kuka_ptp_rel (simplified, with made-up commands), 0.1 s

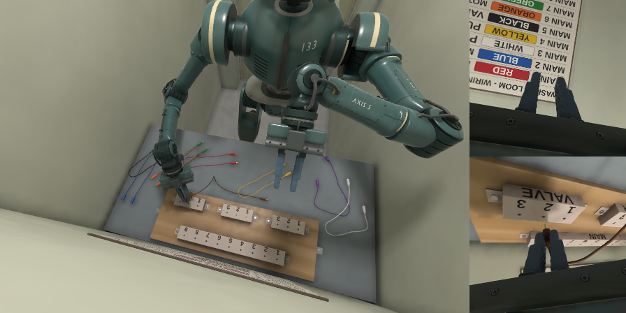R joints 13 38 -14 103 48 -68 -11, 513 -268 83, 51 30 -81, -50 87 1, 8. L joints 96 24 -69 114 47 -104 76, 511 57 450, 82 0 -57, 0 100 1, 22. Torso joints 454. Base. Camera 676 18 906, -41 -16 -90, -24 97 -6

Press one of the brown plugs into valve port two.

R: PTP_REL {A1 -0.30, A2 -0.19, A3 -0.13, A4 -0.54, A5 -0.15, A6 0.68, A7 -0.39}
R: GRIP(0.5)
